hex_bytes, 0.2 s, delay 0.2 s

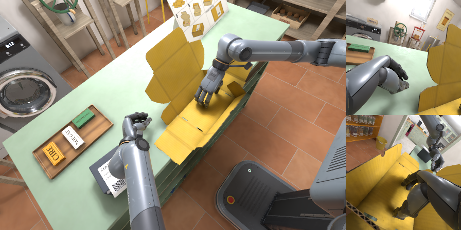R 113 628 427, 0 100 0, -67 0 -74, 69, tips 17 4 124, 27 90 125, 6 88 124, -16 90 121. L -152 589 316, 53 57 62, 76 0 -65, 4, tips 17 -37 124, 24 -57 124, 6 -57 124, -13 -57 121. Base. Camera 646, -7 87 48, 100 8 0

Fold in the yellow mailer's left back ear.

80080080080080080070E7FF7CC7FD80080F7FD80082380380080080083381088E800800800F64800800800800800800800800800800800800800800800
